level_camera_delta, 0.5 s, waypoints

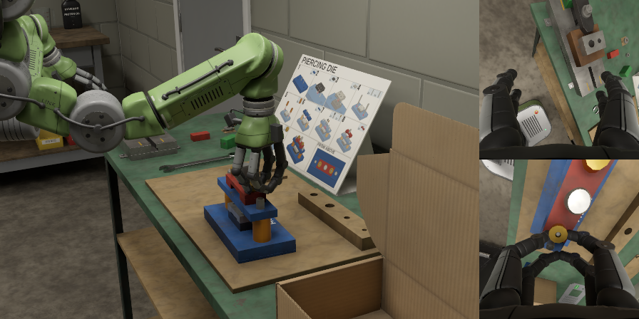R 24 475 1158, 0 100 0, 70 0 71, 18, tips 18 -18 146, 18 16 145, -18 5 141, -18 -5 141. L -478 450 1801, 32 87 37, 94 -34 -1, 126, tips 18 74 147, 18 -74 147, -18 -74 147, -18 74 147. Base. Camera 616, -1 34 94, 100 4 0

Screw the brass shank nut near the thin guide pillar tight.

R495499500500525500487t501524489i498469484m500481490r500518490 L500500500500500500500 B500500500
